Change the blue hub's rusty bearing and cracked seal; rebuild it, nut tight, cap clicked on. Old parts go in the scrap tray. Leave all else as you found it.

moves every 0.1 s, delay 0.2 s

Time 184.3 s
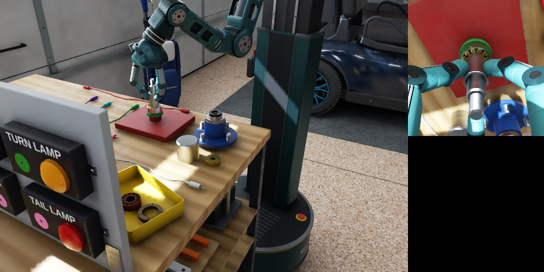C529 R462591478500600500598500520021t500482651i516509651m483510651e524563520

Rt500499500i501500500m499500500
Rt500499500
Rt500498500i501501500m499501500
Rt500498500i501501500m498501500
Rt500494500i505503500m495503500
Ri506503500m495503500
Rt500495501i505503501
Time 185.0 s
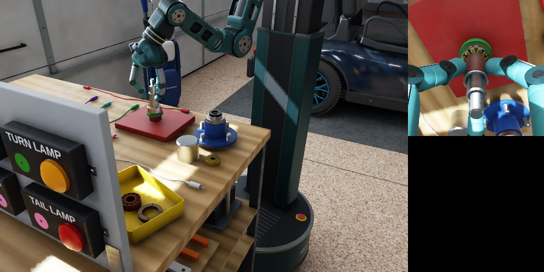C529 R462591478500600500598500520028t500478652i519511652m481511652e524563520

Rm498501501
R500493500m499501501
R500481500t500499500
R500469500
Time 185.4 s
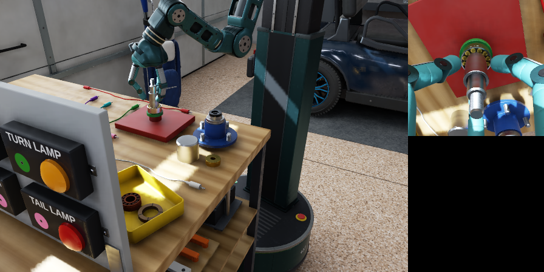C529 R462591478500600500598500520039t500472652i524514652m476514652e524563520

R500462500
R503465499t500495500i505503500m495503500
R507475496500499500500t500489500i510506500m491505500
R518488490501497500500t500487500i512507500m488507500
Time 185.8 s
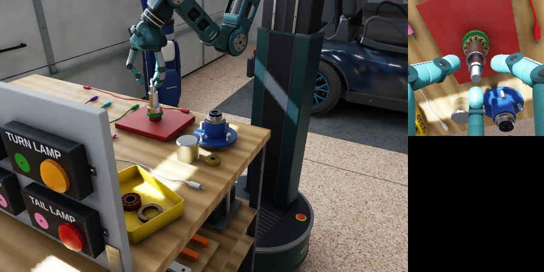C529 R462577478499600500598501520041t500471652i524514653m475514653e520560516

R531499483501496499500
R542507478500495499500
R546512476500494500500t500498500
R548515475500494500500
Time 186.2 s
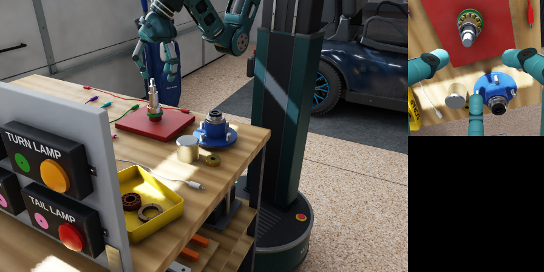C529 R471573473500600500597500524067t500458652i536521653m464521653e521560513

R547516474500494500500
R546517475500494499500
R544517476500495499500
R538515480500496499500
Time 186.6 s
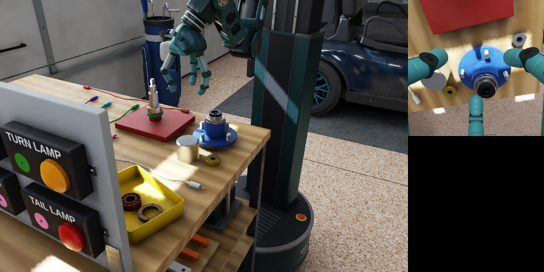C529 R491580462499600500595501533070t500457652i537521653m463522653e532563513

R528512485499496500500
R517508491
hold
R501500500500500499500
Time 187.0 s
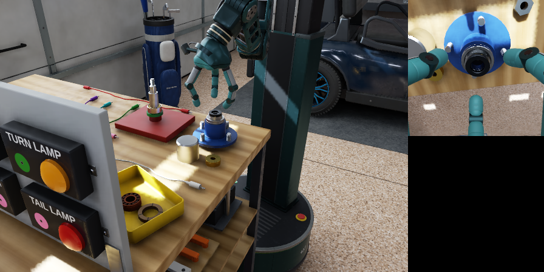C529 R506586454499600500592501538070t500457652i537521653m463522653e539564514

hold
hold
R500511500
R500522500
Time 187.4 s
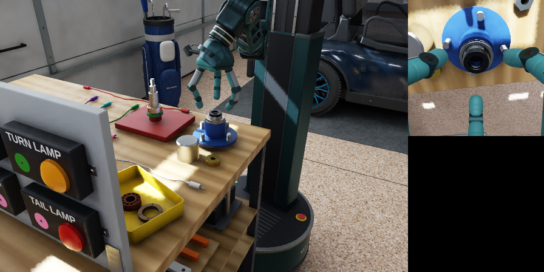C529 R507586454500600500592500538070t500457652i537521653m463522653e539564514

R500529501
R500529501
R500525500
R500519500t500503500i497499500m503498500
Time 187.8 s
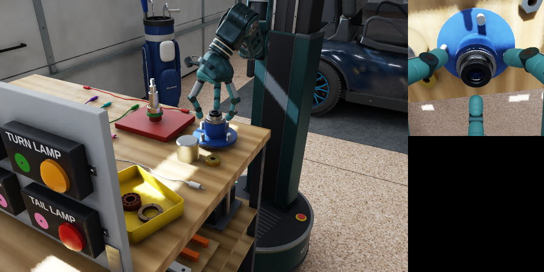C529 R507595454500600500592500538070t500457652i537521653m463522653e540565517

R500510500t500508500i493496500m508496500
R500504500t500502500i498499500m502499500
Rt500514496i482490494m517490494
Rt500502500i498499500m502499500
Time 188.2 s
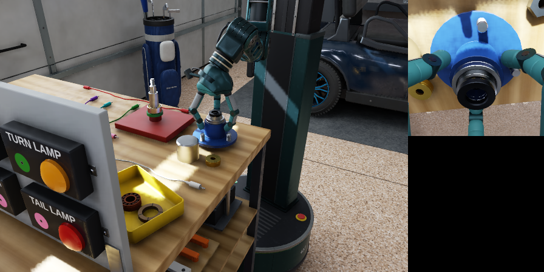C529 R507602454500600500592500538060t500462652i533519653m467519653e541566520

Ri501501501m499501501
Rt500518495i476486490m524486490
R500499500t500537482i455474470m545474470
R500495500t500545471i448470452m552470452e500495500
R500486500t500541475i451472459m549472459e500486500
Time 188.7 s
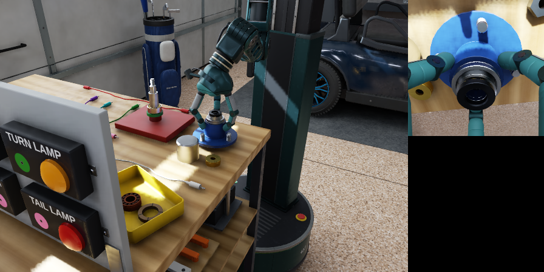C529 R507602454500600500592500538053t500466652i530517652m470517652e541566521

R500476500t500537479i454474465m546473465e500479499
R500467499t500535481i456475468m544474468e499477497
R500462501t500534483i457475470m543475470e498477495
R500466500t500533483i458476471m542476471e499478496
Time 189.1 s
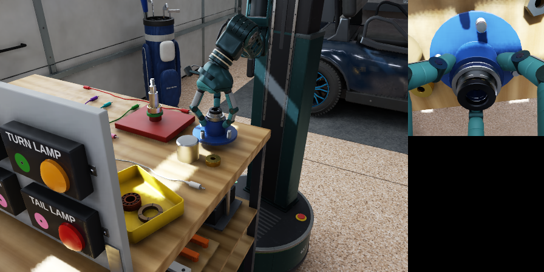C529 R507599454500600501592499538050t500467651i529517652m471517652e542561521

R500476500t500532484i459476472e500479499
Rm541476472e500487502
Ri459477473
Rm541476473
